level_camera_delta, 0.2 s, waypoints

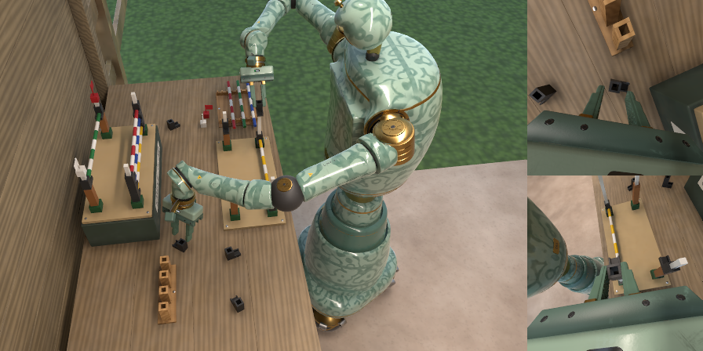R -15 980 1226, 9 75 -66, -99 0 -13, 21. L -242 1120 787, -12 97 -21, -87 0 49, 38. Base. Camera 1188, 0 74 67, 100 0 0

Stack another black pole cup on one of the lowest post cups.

R499515500500500500490 L500500500 B500500500
